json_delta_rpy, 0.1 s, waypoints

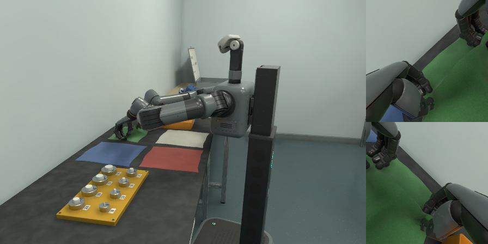R 653 -15 15, 0 0 -100, 92 39 0, 8, tips 18 39 120, 25 61 123, 6 67 123, -14 64 121. L 616 149 15, 1 -1 -100, -100 -8 -1, 10, tips 18 -38 121, 25 -63 123, 6 -66 123, -14 -65 121. Base. Camera -244 1351 523, 37 -88 -28, -92 -39 2

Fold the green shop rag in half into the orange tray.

{"right": {"position": {"x": 1.2, "y": 0.9, "z": -2.0}, "rotation": {"roll": 0.0, "pitch": 0.1, "yaw": -0.1}, "grip": 0.13, "thumb": {"thumb_x": -1.0, "thumb_y": -5.0, "thumb_z": 2.0}, "index": {"index_x": 0.0, "index_y": 1.0, "index_z": 1.0}, "middle": {"middle_x": 0.0, "middle_y": -1.0, "middle_z": 1.0}, "ring": {"ring_x": 0.0, "ring_y": -3.0, "ring_z": 0.0}}, "left": {"position": {"x": 4.3, "y": 0.2, "z": -0.3}, "rotation": {"roll": 0.1, "pitch": -0.9, "yaw": 0.0}, "grip": 0.13, "thumb": {"thumb_x": -1.0, "thumb_y": 3.0, "thumb_z": 2.0}, "index": {"index_x": 0.0, "index_y": -1.0, "index_z": 1.0}, "middle": {"middle_x": 0.0, "middle_y": -0.3, "middle_z": 0.4}, "ring": {"ring_x": 0.0, "ring_y": 3.0, "ring_z": 0.0}}}
